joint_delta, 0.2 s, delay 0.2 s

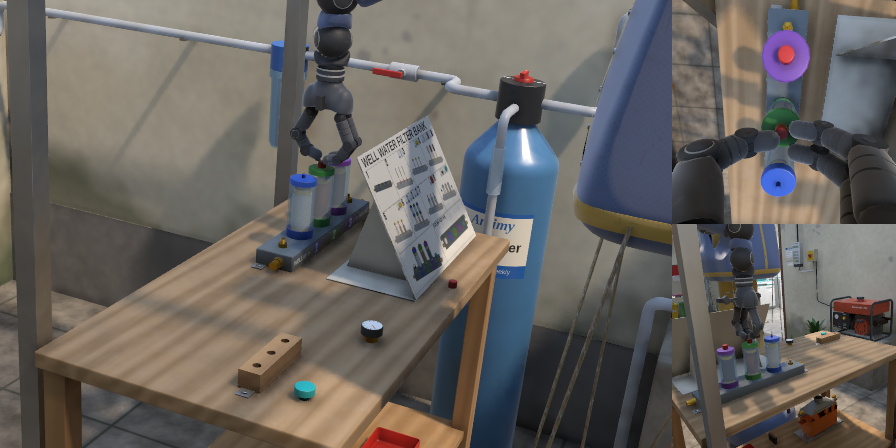R joints 97 50 -120 90 -66 4 -50, 796 -445 181, 0 -1 -100, -100 -1 0, 9, tips 0 -17 157, 15 15 159, -15 15 159. Torso joints 882. Base. Camera -21 1427 798, 36 -87 -35, -91 -41 8

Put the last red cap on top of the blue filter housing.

R550522513545451515576513t500494502i500506501m500506501 B500500500
